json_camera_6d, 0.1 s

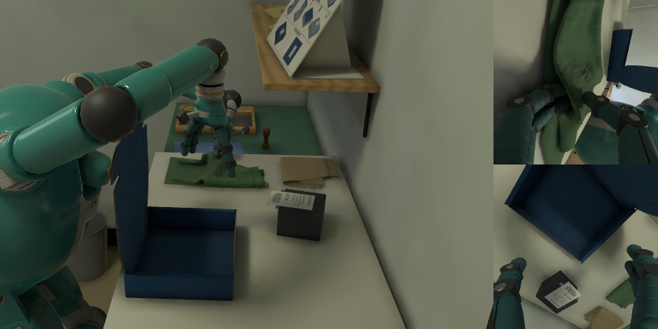R -84 -12 1244, -4 90 43, -69 -34 64, 126, tips 0 -75 146, 12 74 147, -12 74 147. L -92 -25 1735, -17 81 -56, -6 -58 -81, 16, tips 0 17 145, 12 -16 146, -12 -16 146. Base. Camera 765, 4 -90 -43
{"right": {"position": [-0.084, -0.012, 1.244], "rotation": [-0.722, 0.272, -0.636, -0.690, -0.336, 0.641], "gripper": 0.126, "thumb": [0.000, -0.075, 0.146], "index": [0.012, 0.074, 0.147], "middle": [-0.012, 0.074, 0.147]}, "left": {"position": [-0.092, -0.025, 1.735], "rotation": [0.984, 0.100, -0.146, -0.063, -0.577, -0.814], "gripper": 0.016, "thumb": [0.000, 0.017, 0.145], "index": [0.012, -0.016, 0.146], "middle": [-0.012, -0.016, 0.146]}, "base": [0.000, 0.000, 0.000]}

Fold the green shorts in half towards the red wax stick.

{"right": {"position": [-0.084, -0.012, 1.244], "rotation": [-0.722, 0.272, -0.636, -0.690, -0.336, 0.641], "gripper": 0.126, "thumb": [0.000, -0.075, 0.146], "index": [0.012, 0.074, 0.147], "middle": [-0.012, 0.074, 0.147]}, "left": {"position": [-0.092, -0.029, 1.741], "rotation": [0.984, 0.100, -0.146, -0.063, -0.577, -0.814], "gripper": 0.032, "thumb": [0.000, 0.025, 0.146], "index": [0.012, -0.024, 0.147], "middle": [-0.012, -0.024, 0.147]}, "base": [0.000, 0.000, 0.000]}
